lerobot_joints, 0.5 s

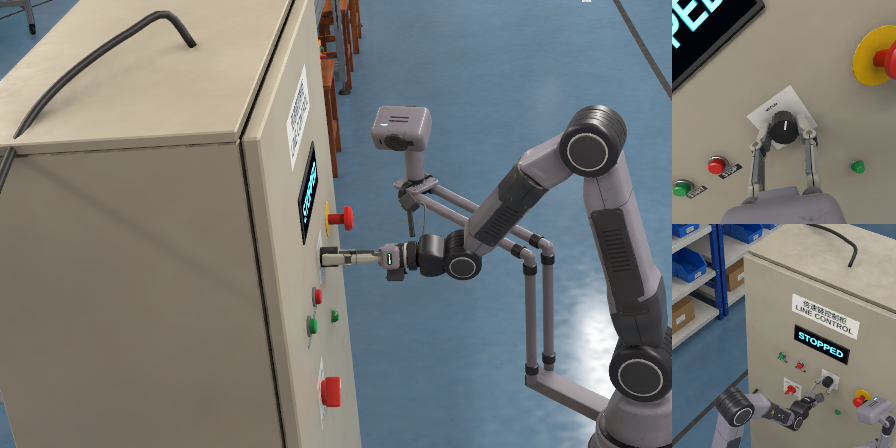R joints 63 8 134 -19 -54 31, 257 -397 1269, 66 -75 0, -70 -62 -34, 31. Camera 1195 822 2105, -55 -70 -45, -76 65 -10
{"j1.pos": 63.4, "j2.pos": 8.1, "j3.pos": 134.1, "j4.pos": -18.8, "j5.pos": -53.6, "j6.pos": 31.4, "grip.pos": 34}

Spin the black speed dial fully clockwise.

{"j1.pos": 63.4, "j2.pos": 8.0, "j3.pos": 134.1, "j4.pos": -18.6, "j5.pos": -53.5, "j6.pos": 88.4, "grip.pos": 29}
